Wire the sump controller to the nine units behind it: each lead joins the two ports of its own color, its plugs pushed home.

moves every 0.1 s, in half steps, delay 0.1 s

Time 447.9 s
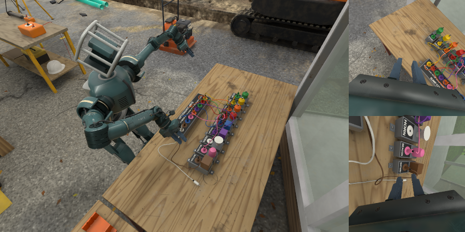C548 R506709390562573470576435498025e424644355 L530674548563577505508500400027e457674595

R511512433462462520500e479530474
R509520435464462520500e482526480
R508528441466462523500e486528482
R507536448467462525500e493532485
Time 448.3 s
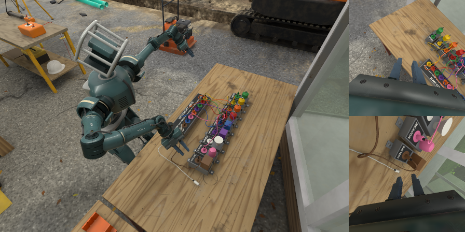C548 R509712375560573467580452537025e419650350 L530673548563577505508500400027e457674595

R508544457471460525500e496540483
R506552460473458525500e497534488
R506554460473458523500e499534490
R506550462476462522500e499530492
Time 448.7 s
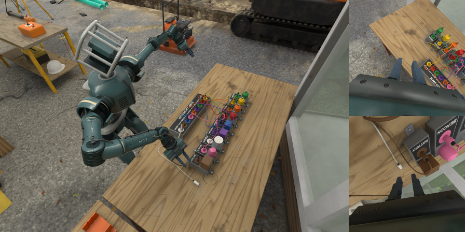C548 R510721365555577468570478568025e418658347 L530673548563577505508500400027e457674595

R505546466478468518500
R503536474485476512500
R502524482491486507500
R501514488
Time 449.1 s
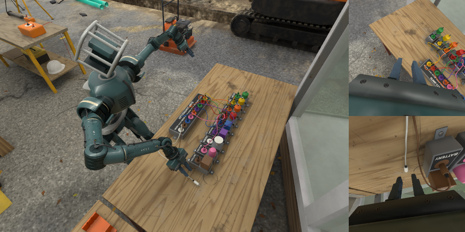C548 R512731358553579469553498585025e419663346 L530674548563577505508500400027e457674595

hold
hold
hold
hold
R513514495500498500506
